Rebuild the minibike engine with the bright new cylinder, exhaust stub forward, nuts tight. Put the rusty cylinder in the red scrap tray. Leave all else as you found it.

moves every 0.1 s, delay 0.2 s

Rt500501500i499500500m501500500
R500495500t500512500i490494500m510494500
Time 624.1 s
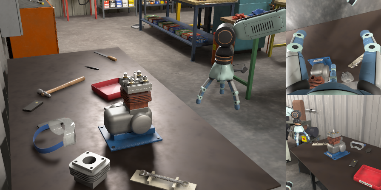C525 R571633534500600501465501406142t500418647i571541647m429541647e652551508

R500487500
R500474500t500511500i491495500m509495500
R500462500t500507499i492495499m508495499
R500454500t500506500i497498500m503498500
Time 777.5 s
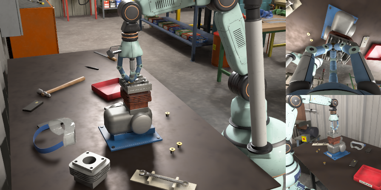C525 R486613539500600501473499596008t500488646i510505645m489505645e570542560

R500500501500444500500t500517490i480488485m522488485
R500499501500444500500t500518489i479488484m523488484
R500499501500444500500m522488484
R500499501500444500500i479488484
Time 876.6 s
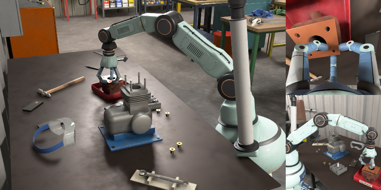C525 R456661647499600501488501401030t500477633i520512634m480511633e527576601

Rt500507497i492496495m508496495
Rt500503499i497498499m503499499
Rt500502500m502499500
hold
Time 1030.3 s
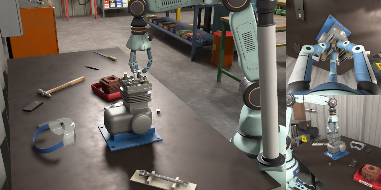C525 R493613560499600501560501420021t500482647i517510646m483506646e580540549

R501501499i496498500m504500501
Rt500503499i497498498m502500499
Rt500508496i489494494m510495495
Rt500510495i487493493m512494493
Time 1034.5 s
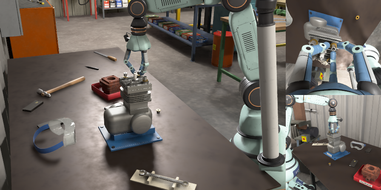C525 R494613559499600501600500507025t500480646i518511646m482510647e580540549

hold
R500497500500478500500
R500495500500455500500
R500496500500448500500
R500497500500447500500
R500498500500446500500
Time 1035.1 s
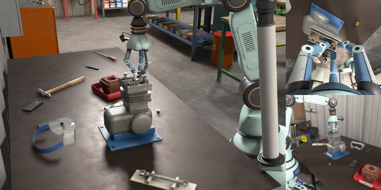C525 R494612559500600501588500548025t500480646i518510647m482510647e580540548

R500500500500446500500
R500500500500447500500
R500500500500446500500
R500500500500446500500
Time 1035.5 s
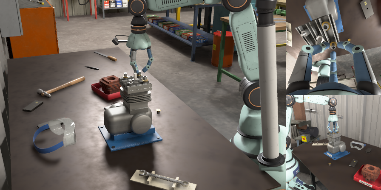C525 R494611559500600501527499596025t500480646i518510647m482510647e580540548

R500500500500447500500
R500500500500446500500
R500500500500446500500
R499501500500447500500
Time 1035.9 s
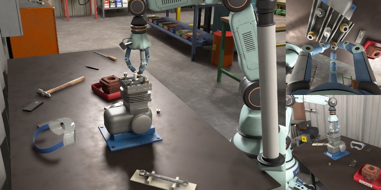C525 R494611559499600501457499590025t500480646i518510647m482510647e580540548

R499502500500447500500
R500504500500446500500
R501505500500450500500t500504501i495497500m505497500
R500503500500470500500
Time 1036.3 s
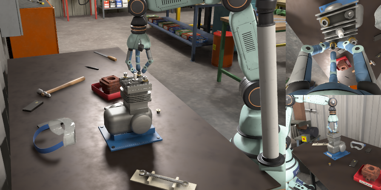C525 R494612559499600501405499532025t500480646i518510647m482510647e580540548

R501501500500489499500t500504500i497494500m505497500
Rt500504500i500497500
Rt500507497i493495496m508496496
Rt500513493i484490490m516491490
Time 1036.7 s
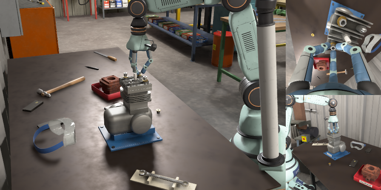C525 R494613560499600500401499484015t500484647i512508647m486508647e580540549

Rt500517490i478487485m522488485
R500500500t500513493i483489489m516490489
Rm516491490
hold
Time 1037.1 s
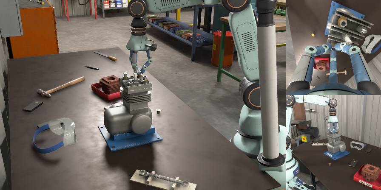C525 R494613559500600501401500484008t500488645i510506645m490505645e580540549

hold
R500499500500523500500
R500499500500545500500
R500500500500552500500t500514493i481490488m517490489
R500500500500553500500t500513493i481492489m514490490
R500499499500554500500m513489491
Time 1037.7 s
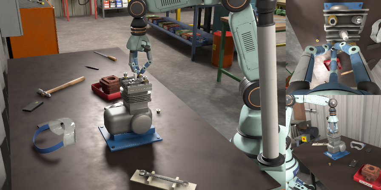C525 R494613560500600501407500536008t500488645i511504646m492507645e580540549

R499500499500554500500t500515492i477493486m514486489
R499500499500554500500t500517491i474492484m516484487
R499500500500554500500t500519488i471493481m517480484
R500500501500553500500t500518489i473496483m517477483
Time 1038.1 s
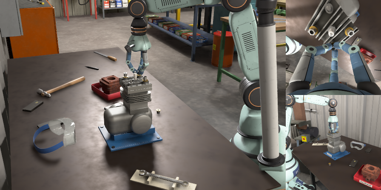C525 R494613559500600500453499588008t500488646i512501645m494510645e580540549

R501499501500554500500t500517490i475500486m514476485
R501499500500554500500t501516491i475502487m510474486
R502499500501554500500t501516491i476504488m506472488
R505498499500553500500t501514492i481505491m496478496
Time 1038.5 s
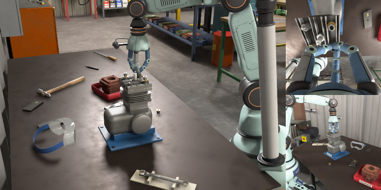C525 R493613559499600500531500595004t500489645i508498643m501510642e579540549

R505498499500554500500t501511495i485508494m494481498
R505498498500554500500t500509496i490501495m499491499
R505499497500550500500t500508496i491501496m499494499
R504500496500530500500t500504498i495504499m494496502
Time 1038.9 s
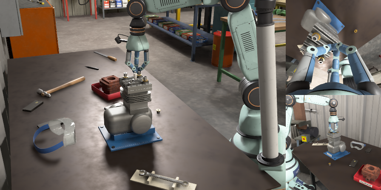C525 R493613561499600501594501534001t500491645i507496642m506507639e579540549

R503500496500511499500t500496500i503510503m484502506
Rt500491501i509514504m477505508
Rt500491501i509515504m475507509
R502499495499499500500m471507510
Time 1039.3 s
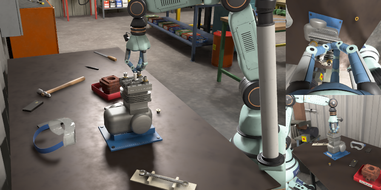C525 R493613561499600501600501507007t500487646i510495643m507507638e580540549

R502499494i502505501m467509511
Ri500503500m462510512
Rm458511512
Rm454512513
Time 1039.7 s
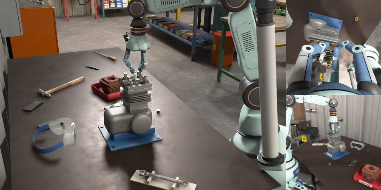C525 R493613561499600501600501507017t500479647i518509647m504507637e579540549

Rm466506507
Rm504497500
Rm518494497
Rm520493497
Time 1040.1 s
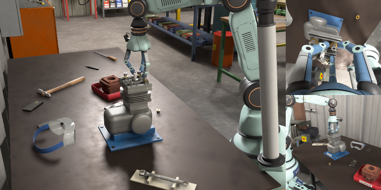C525 R494613559500600501600500507040t500479647i518510647m462517650e580540548

hold
R500499500t500498500i502501500m503499499
R500494500
R500488500
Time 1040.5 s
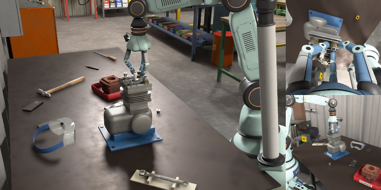C525 R494613559499600501600500507027t500479647i518511647m481511647e580540548

R501481502
R504478507
R514488522
R523501537
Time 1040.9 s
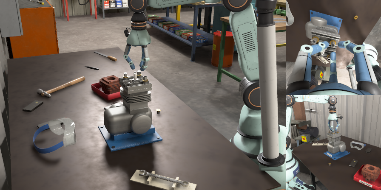C525 R494607560499600501600501508030t500477647i520511647m480511647e580540548

R527511544
R526518542
R522529535
R516539527
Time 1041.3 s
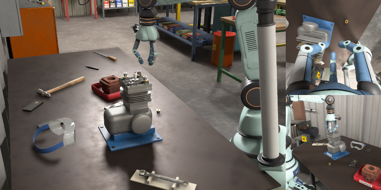C525 R504608576499600500600501507030t500477647i520512647m480511647e586538549

R511547519
R508551514
R507552511
R507552511
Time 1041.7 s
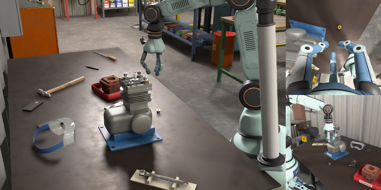C525 R511626586500600500600500508030t500477647i520512647m480511647e587538550

R507551511
R507550511
R506548509
R505544507
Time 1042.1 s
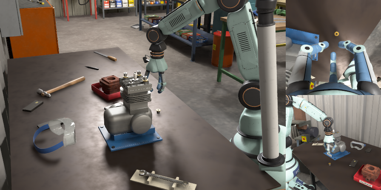C525 R514652592500600500600500508030t500477647i520511647m480511647e578542555

R503534504
R501521501
R501510500
hold
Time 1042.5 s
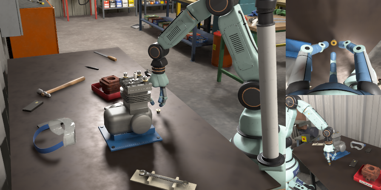C525 R516666594500600500600500508030t500477647i520511647m480511647e572545559

hold
hold
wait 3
R500504499
R500509499
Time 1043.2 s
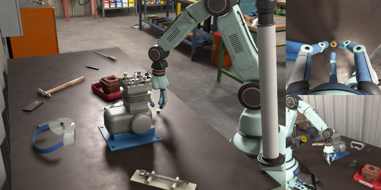C525 R516667594500600501600500508030t500477647i520511647m480511647e570546560

R500511500
R501511500500501500500
R501509500
R500507500
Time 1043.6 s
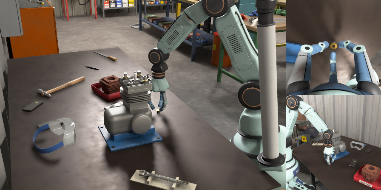C525 R516671594500600501600500508030t500477647i520511647m480511647e569547561

R500504499
R500502499
hold
Rt500506500i496497500m505498500
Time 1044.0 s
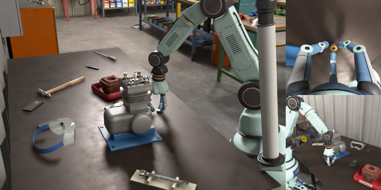C525 R516674593500600501600500507030t500477647i520511647m480511647e567548562

hold
Rt500506500i496497500m505497500
Rt500506500i495498500m505497500
Rt500506500i495498500m505497500
Rt500502499i498499499m502499499
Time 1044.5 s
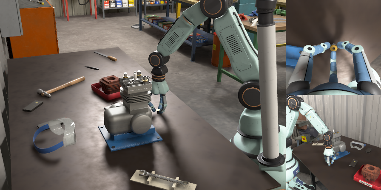C525 R516674593500600501600500507020t500483647i516509647m484509647e567548562

Rt500504497i495496496m506496496
Ri494496496
Ri495497497m506497497
Ri495498498
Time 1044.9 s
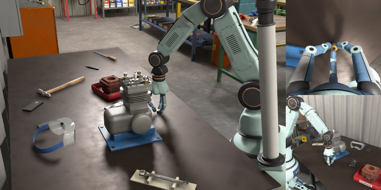C525 R516674593500600501600500507018t500485647i515509647m485509647e567548562

hold
hold
R500494500
R500485500500499500500
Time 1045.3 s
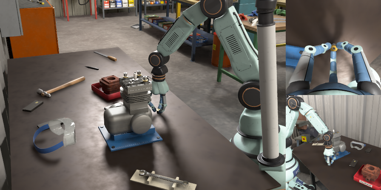C525 R516674593500600501600500507017t500485646i515508646m485508647e567548562

R499475497500496500500
R497465494500494500500
R495457492500491500500
R495451491500490500500
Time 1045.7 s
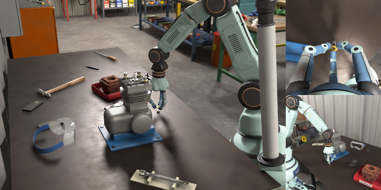C525 R516666592500600501599500511017t500485646i515509646m485508647e573544558

R495449490500489500500
R495449490500489500500
R494449490499489500500
R494449490499489499500
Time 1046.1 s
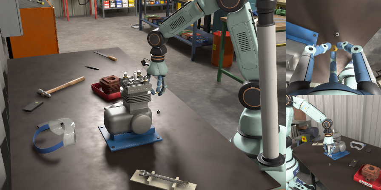C525 R514647589499600501597501524017t500485646i515509646m485508647e581540553

R494449490500489499500
R493450488500489500500
R489454480500488500500
R485462472500487499500
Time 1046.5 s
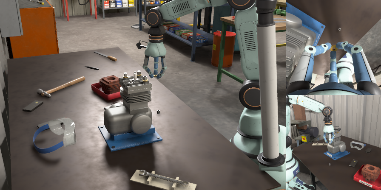C525 R511624585499600501592500540017t500485646i515509646m485508647e588538549

R480472463499487499500
R477482458499488500500
R476490456500489500500i496497498m506498498
R476493454500489500500
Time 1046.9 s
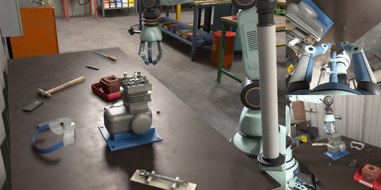C525 R505607573500600501583500556017t500485646i515509646m485508647e588538548

R476494454499489500500
R476494455499489500500
R478499460499489500500
R482506467499490500500
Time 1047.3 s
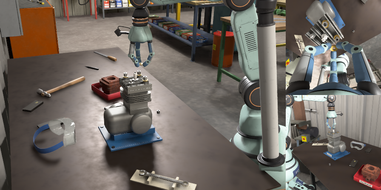C525 R494603553500600502572499570017t500485646i515508646m486509647e581540547

R490512481499493500500
R497514494499496501500
R500509500
hold
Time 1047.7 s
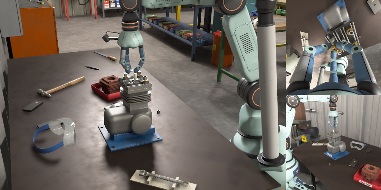C525 R486605539500600501561499579017t500485646i515508646m486509647e573542545

R500500501500500500500
hold
hold
hold
Rt500503499i494498498m506497497
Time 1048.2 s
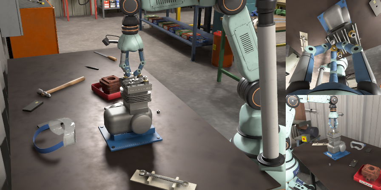C525 R486607539499600501560500580017t500485646i515508646m486509647e573542545

hold
hold
R500506499
R500512498
R500513498
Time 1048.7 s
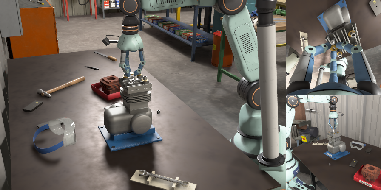C525 R486607539499600501560500580017t500485647i515509647m486509647e573542545

R500511498
R500508499
R500506500
R500504500
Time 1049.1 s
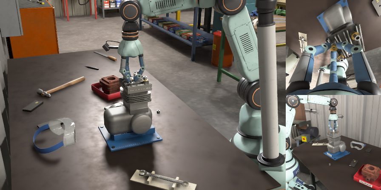C525 R486613538499600501560500580017t500485647i515509647m486509647e573542545

R500504500
R500505500
R500506500
R500504500
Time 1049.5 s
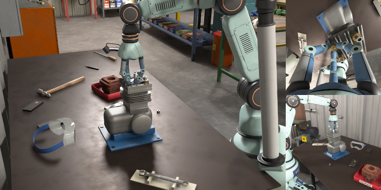C525 R486615538499600501560500580017t500485647i515509647m486509647e573543545

hold
hold
Rt500502499i497499499m503498499
Rt500501500i499500500m500500501
Rt500498500i502501500m498501500
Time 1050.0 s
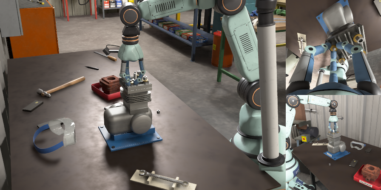C525 R486616538499600501560500580017t500485647i515509647m486509647e572543545

Rt500495500i504502500m497502500
Ri504502500m497502499
Rt500496500
Ri500501500
